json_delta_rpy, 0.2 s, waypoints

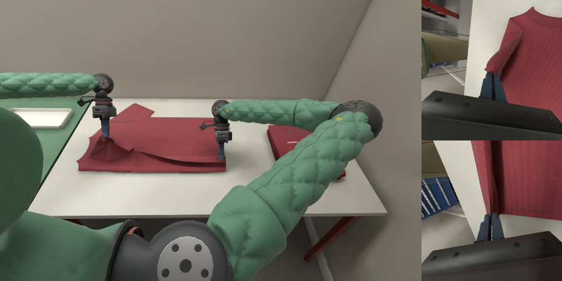R 619 -343 871, -58 -1 -82, 82 1 -58, 4. L 666 152 961, -58 -1 -81, 81 1 -58, 4. Base. Camera -12 -269 1625, 70 -3 -72, -1 -100 2

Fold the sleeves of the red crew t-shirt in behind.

{"right": {"position": {"x": 10.0, "y": -1.0, "z": -7.7}, "rotation": {"roll": -0.1, "pitch": 4.1, "yaw": 0.0}, "grip": 0.00}, "left": {"position": {"x": 29.6, "y": -1.9, "z": -19.3}, "rotation": {"roll": 0.1, "pitch": 3.8, "yaw": 0.0}, "grip": 0.00}, "base": {"forward": -0.1, "left": 0.1, "turn_left": 0.0}}
